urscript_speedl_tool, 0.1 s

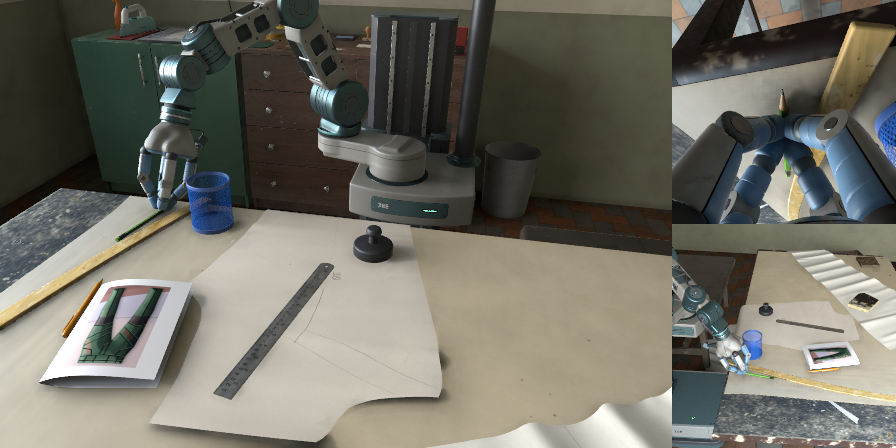R -353 487 968, -18 90 -39, 37 -30 -88, 0, tips 0 -9 159, 10 0 159, 0 9 157, -9 0 159. Camera 512, 0 49 87, 100 -1 0

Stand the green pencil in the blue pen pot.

speedl(in_tool([-0.024, 0.024, -0.076, 0.00, 0.00, 0.00]), a=5)
rq_move(255)
set_thumb([0.000, 0.000, 0.000])
set_index([0.000, 0.000, 0.000])
set_middle([0.000, 0.000, 0.000])
set_ring([0.000, 0.000, 0.000])
